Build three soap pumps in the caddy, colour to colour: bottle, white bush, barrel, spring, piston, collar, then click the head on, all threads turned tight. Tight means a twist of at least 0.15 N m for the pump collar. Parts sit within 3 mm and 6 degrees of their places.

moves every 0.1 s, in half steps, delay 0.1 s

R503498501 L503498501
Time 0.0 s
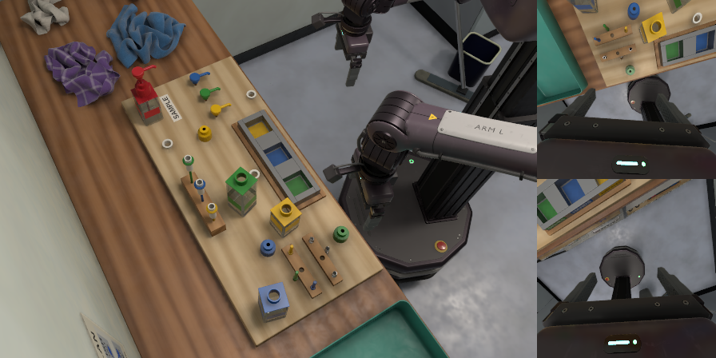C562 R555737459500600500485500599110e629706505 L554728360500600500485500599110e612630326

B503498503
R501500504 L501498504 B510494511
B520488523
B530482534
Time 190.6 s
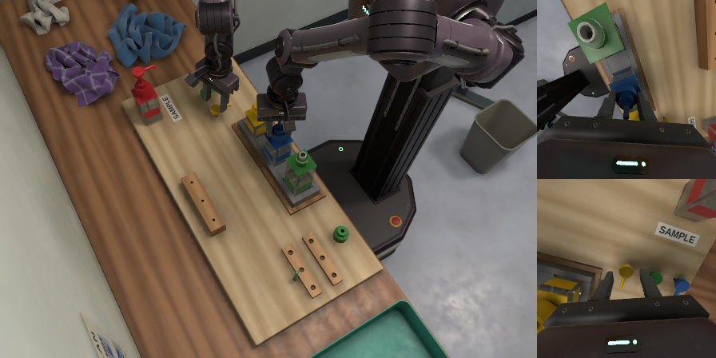C562 R471772454490599494422496562047e478664521 L513753418500600500400500503036e552628382

hold
L504500501501500502500
hold
L504498499500492500500
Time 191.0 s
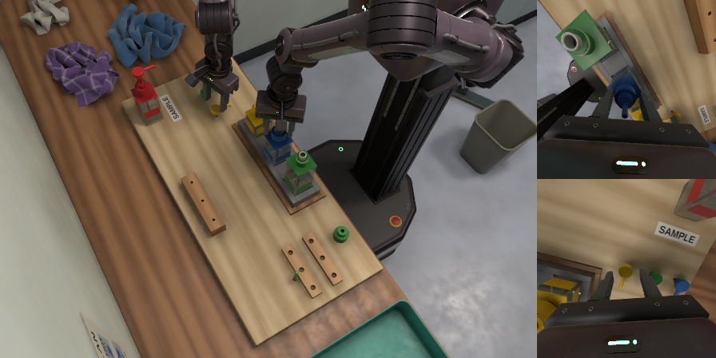C562 R471772454490599494422496562047e478664522 L513753419499600500401499513047e552627383

L504498499500454500500
L502500499500412500500
L502500499500392500500
L504498499501390502500
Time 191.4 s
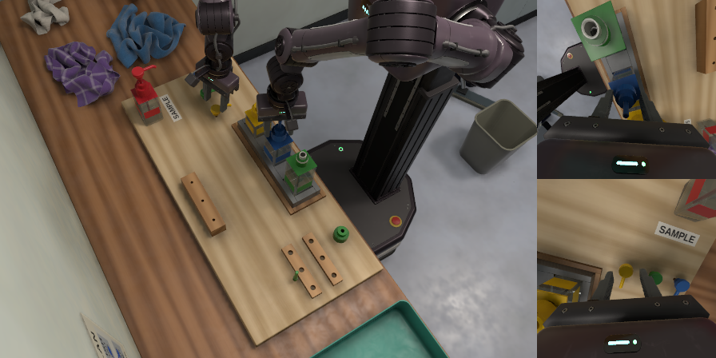C562 R471772454490599494422496562047e478664521 L513753419499600500402499479047e552630380

L504498499501390502500
L504500499502390499500
L503500501503390501500e497530478
L503500501501390502500
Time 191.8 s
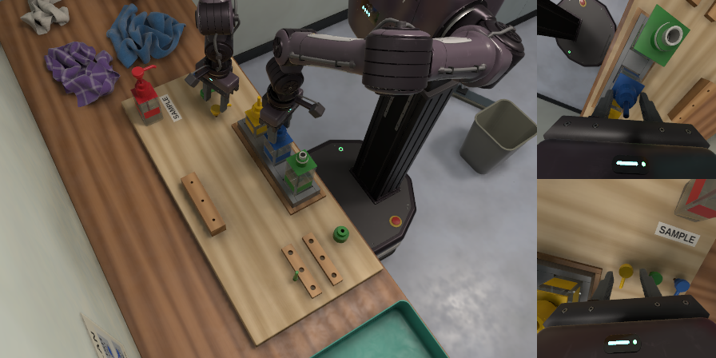C562 R471772454490599494422496562047e478664522 L513753418500600500450500413047e551637372

L504498499500390500500
L502498499500390500500
L502500499500390500500e498530482
L504500499500390500500
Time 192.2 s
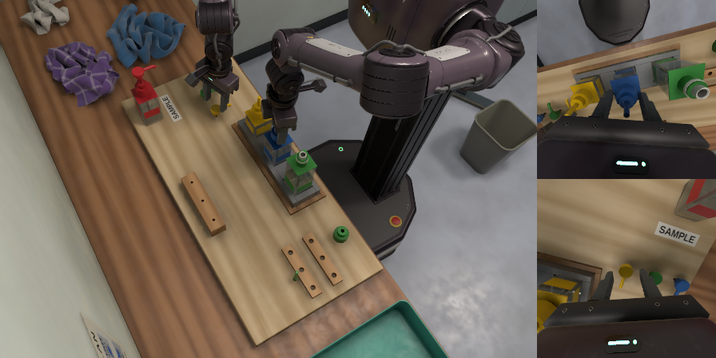C562 R471772454490599494422496562047e478664522 L513753419499600500531500405047e551643368

L504498501500390500500e500528485
L503498501501390502500
L502500499501390502500e500526487
L502500499502390499500
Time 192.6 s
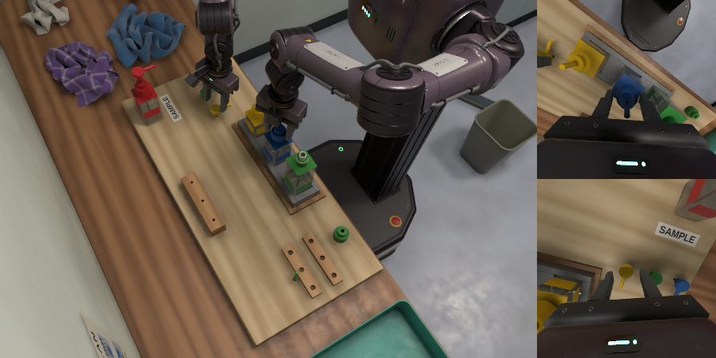C562 R471772454490599494422496562047e478664522 L513753419499600499591500459047e551650364

L502498499502390499500
L504498499500388500500e500526492
L504500499500390500500e498502501
L503500501501390502500e498502501
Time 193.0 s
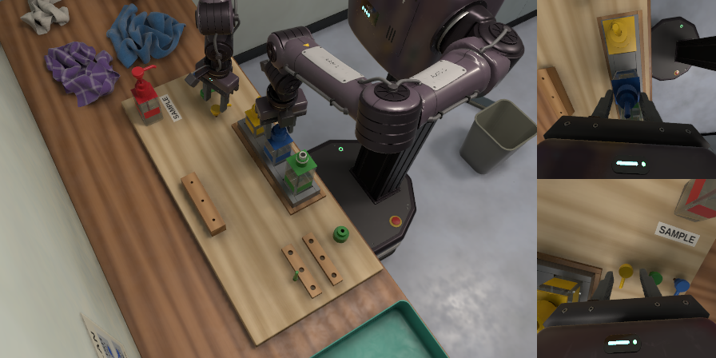C562 R471772454490599494422496562047e478664522 L513753418500600500587500550047e551655362

L503498501501390502500e499498503
L504500499502396499500e501496502
L504498499500436500500
L504498499500478500500
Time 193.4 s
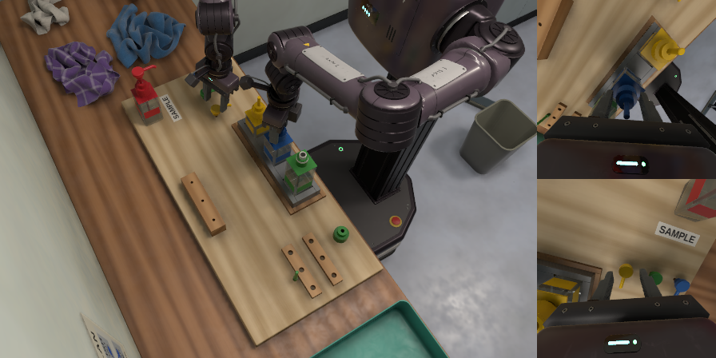C562 R471772454490599494422496562047e478664522 L513753419500600500527500596047e551654362

hold
hold
L502498499500500500485
hold
hold
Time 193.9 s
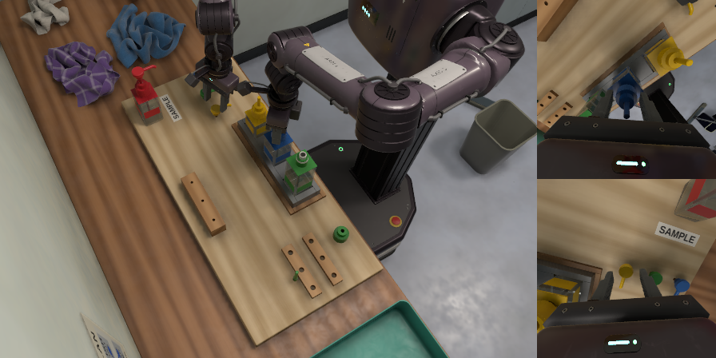C562 R471772454490599494422496562047e478664522 L513753419500600500523500597047e551655362

hold
hold
hold
L504500499501508502500
L504500499500544500500
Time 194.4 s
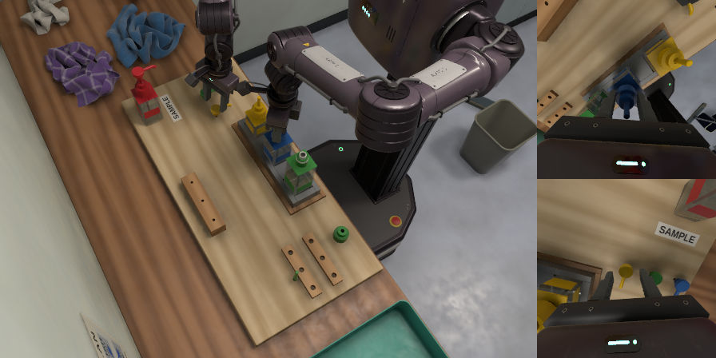C562 R471772454490599494422496562047e478664522 L513753419500600500523500597037e551655362

L502500499500582500500
L502500499498598501500e498472513
L502500499498602501500
L502500499498602501500
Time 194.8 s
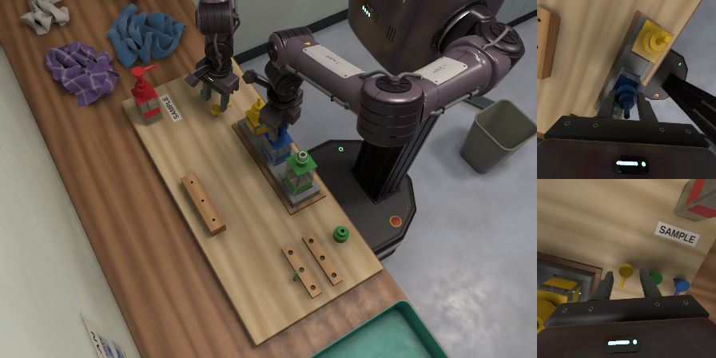C562 R471772454490599494422496562047e478664522 L513753419500600500568500573037e551651364

L501500497498602501500e498476513
L501500497499602503500
L502500499501602502500e501470516
L502500499500602500500
